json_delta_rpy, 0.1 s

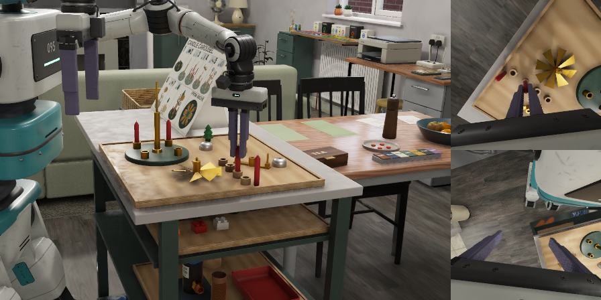R 260 -160 1123, 0 0 -100, 0 100 0, 128. L 561 131 942, 1 5 -100, -95 31 0, 12. Camera 568 -1217 1357, -3 96 -29, 100 4 3

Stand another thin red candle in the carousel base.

{"left": {"position": {"x": -2.1, "y": 0.7, "z": 9.6}, "grip": 0.00}}
